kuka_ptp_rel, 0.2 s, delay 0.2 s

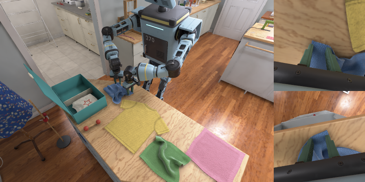R joints 91 19 -108 83 83 -69 28, 473 -87 17, -1 0 -100, -61 79 1, 31. L joints 81 19 -91 80 72 -80 -30, 482 78 17, 0 1 -100, 100 -5 0, 31. Torso joints 503. Base. Camera 1031 665 818, -52 -49 -70, -68 73 0

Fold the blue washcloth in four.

L: PTP_REL {A1 -0.09, A2 -0.06, A3 -0.02, A4 -0.17, A5 -0.06, A6 0.10, A7 -0.08}
